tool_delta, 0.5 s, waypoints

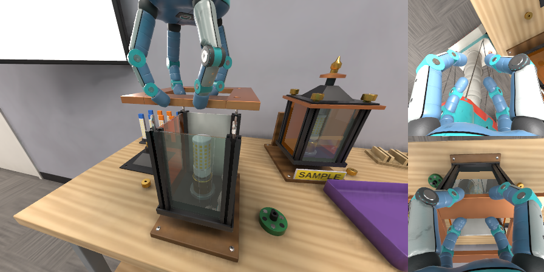R -19 22 174, -1 100 2, -49 -2 87, 43, tips 0 -29 122, 30 0 122, 0 28 122, -29 0 122. L -290 -20 157, -2 100 0, 0 0 100, 35, tips 0 24 123, 24 0 123, 0 -25 123, -24 0 123. Base. Head 10 24. Camera 1073, 0 41 91, 100 0 0

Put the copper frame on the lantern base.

R499499516499500500485t499530485i460501475m494457468r543501467 L500500500500500500501t500499500i500500500m500499500r500500500 B500500500 E500500
